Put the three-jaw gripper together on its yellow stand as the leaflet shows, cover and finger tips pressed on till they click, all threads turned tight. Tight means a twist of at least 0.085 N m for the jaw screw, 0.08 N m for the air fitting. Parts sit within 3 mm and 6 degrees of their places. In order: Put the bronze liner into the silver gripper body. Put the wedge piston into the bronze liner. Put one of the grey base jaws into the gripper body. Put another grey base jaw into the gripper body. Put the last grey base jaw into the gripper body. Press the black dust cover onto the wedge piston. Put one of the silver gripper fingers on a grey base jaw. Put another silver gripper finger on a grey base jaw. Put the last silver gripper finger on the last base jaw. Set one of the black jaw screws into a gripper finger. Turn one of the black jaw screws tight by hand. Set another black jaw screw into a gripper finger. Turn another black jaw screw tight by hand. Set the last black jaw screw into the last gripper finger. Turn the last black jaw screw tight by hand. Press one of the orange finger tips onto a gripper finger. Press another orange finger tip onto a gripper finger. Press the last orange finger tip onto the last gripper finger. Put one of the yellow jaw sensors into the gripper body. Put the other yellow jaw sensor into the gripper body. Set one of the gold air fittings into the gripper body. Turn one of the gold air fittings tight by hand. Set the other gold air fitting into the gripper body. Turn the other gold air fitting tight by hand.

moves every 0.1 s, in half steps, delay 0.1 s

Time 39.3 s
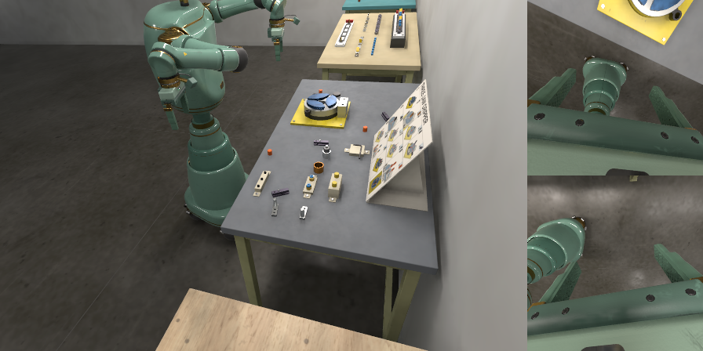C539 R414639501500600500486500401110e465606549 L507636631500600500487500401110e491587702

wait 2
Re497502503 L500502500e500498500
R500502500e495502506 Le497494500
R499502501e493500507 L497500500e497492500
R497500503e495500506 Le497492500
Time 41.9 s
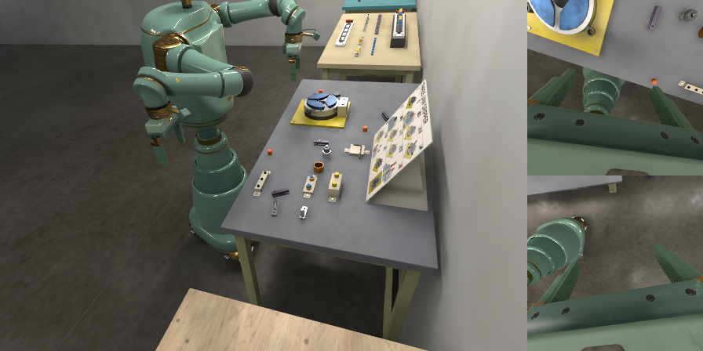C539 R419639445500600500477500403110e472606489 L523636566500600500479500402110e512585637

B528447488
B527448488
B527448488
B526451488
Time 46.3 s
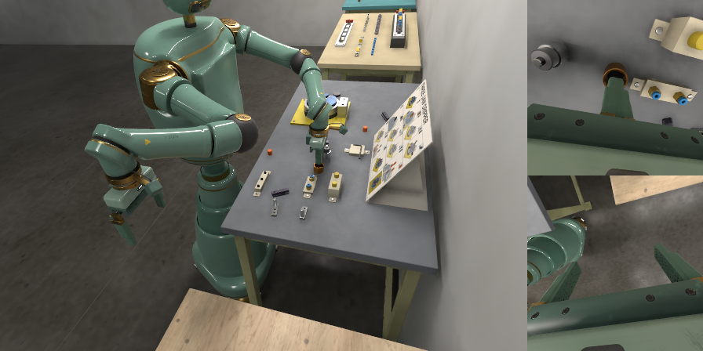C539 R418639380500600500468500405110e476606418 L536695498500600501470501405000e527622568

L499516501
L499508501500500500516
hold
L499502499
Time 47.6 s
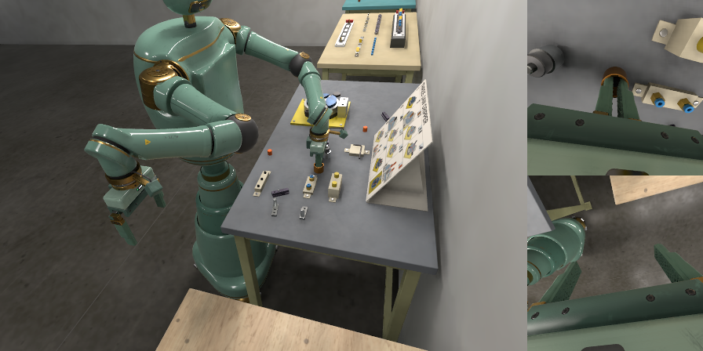C539 R418639380500600500468500405110e476606418 L536698498500600501470501405009e526625567

L500430508
L509410541499492499500
L515408579500484500500
L520422605501480501500
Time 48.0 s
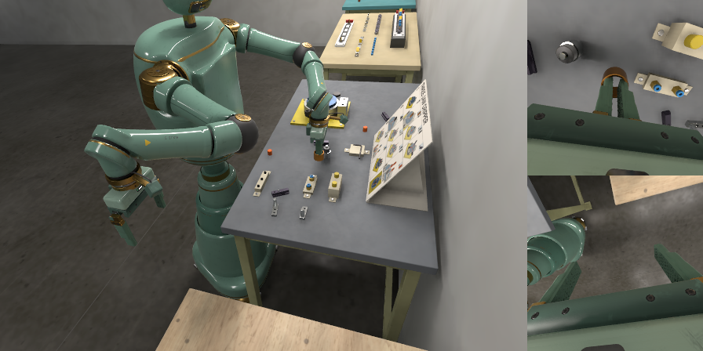C539 R418639379500600500468500405110e476606418 L537681507501600500475500403009e531614578

L521440617501482501500
L521456622501484501500
L521466625501484501500
L521474628501484501500
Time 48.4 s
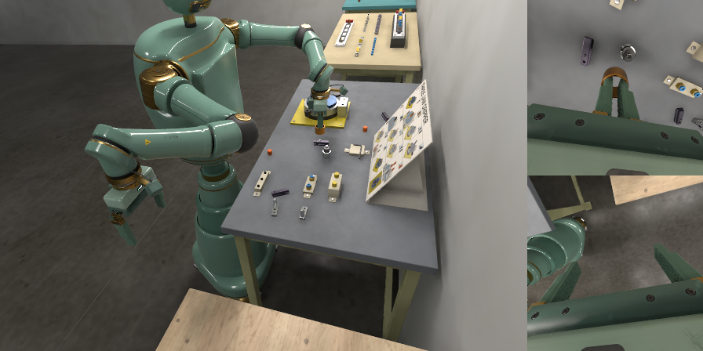C539 R418639380500600500468500405110e476606418 L542671533501600500488500401009e531606604

L521482631501484501500
L521488631501484501500
L522492629501484501500
L522496629501486501500
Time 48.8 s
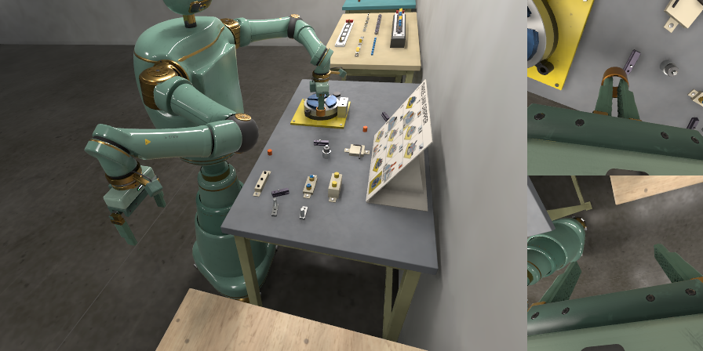C539 R418639380500600500468500405110e476606418 L546668561500600500500500400009e520603628

L521502631501486499500
L521508631501484499500
L521514628501484501500
L521520617501486501500
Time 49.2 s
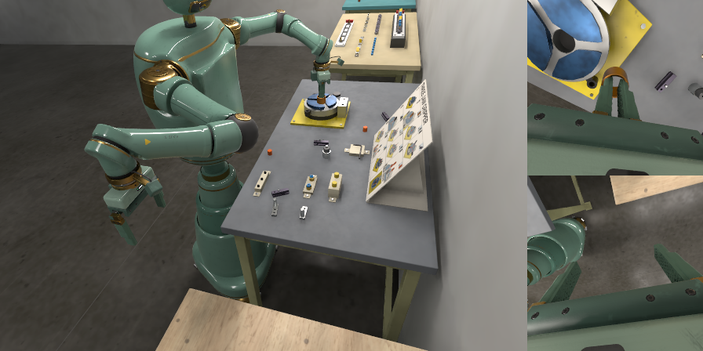C539 R418639380500600500468500405110e476606418 L550670586500600500510500400009e509601641

L517524603503488500500
L513526580501490499500
L508526556501492499500
L504516531
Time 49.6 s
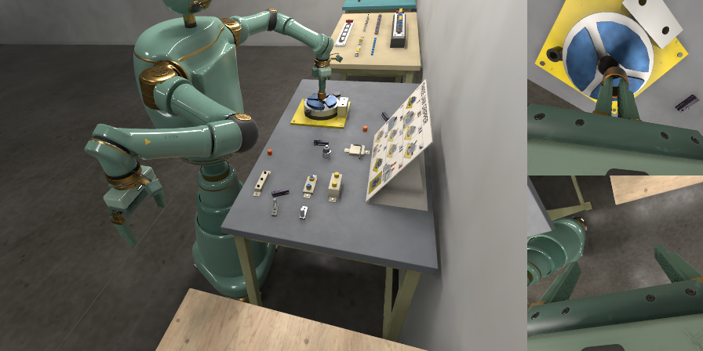C539 R418639380500600500468500405110e476606418 L553675606500600500519500402009e499600649

L500504508500498500500
hold
hold
hold
hold
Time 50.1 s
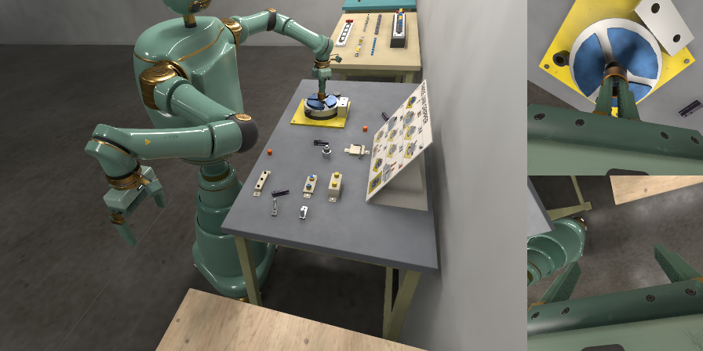C539 R418639380500600500468500405110e476606418 L553677609500600500520500402009e498600650

hold
L500500500
L500504500
L499508499
L499510499
L499510499
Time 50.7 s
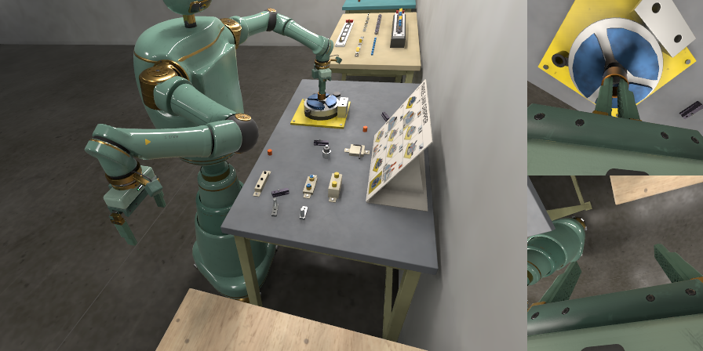C539 R418639380500600500468500405110e476606418 L553678609500600500520500402009e498601650

L499510499
L500510500
L500510500
L499510499
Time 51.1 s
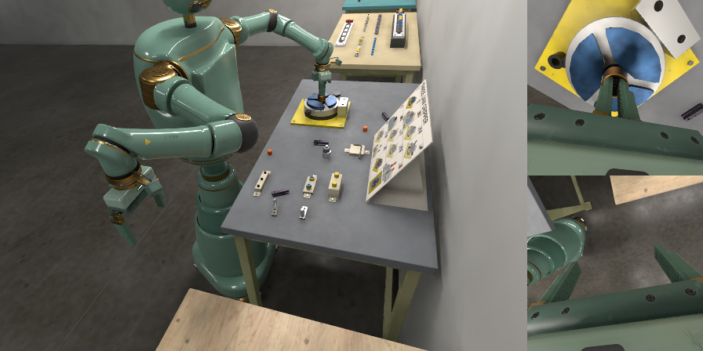C539 R418639380500600500468500405110e476606418 L553681609500600500520500402009e499602649

L499508501
L499504501
L500504500
L500504500
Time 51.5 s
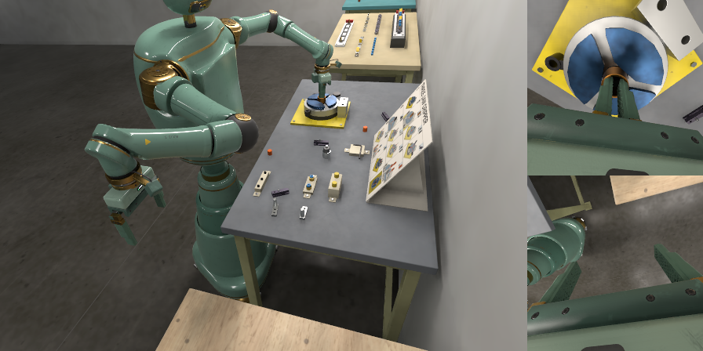C539 R418639380500600500468500405110e476606418 L553683609500600500520500402010e499602649

L500504500
L499504499
L497508500
L499510501
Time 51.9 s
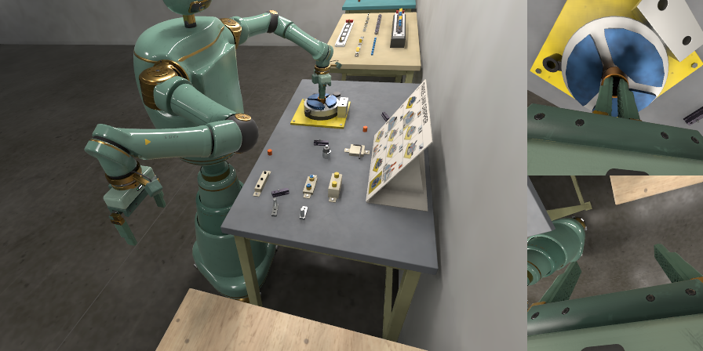C539 R418639380500600500468500405110e476606418 L553684608500600500520500402010e499603648

L500510500
L500510500
L500510500
L500508500
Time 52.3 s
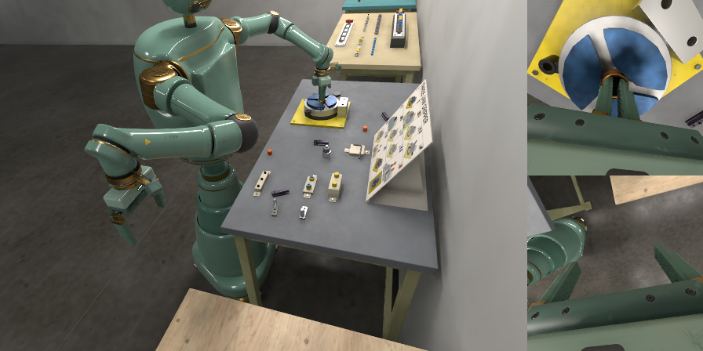C539 R418639380500600500468500405110e476606418 L553687608500600500520500402010e500604648

L497508500
L497510500
L500510500
L500510500
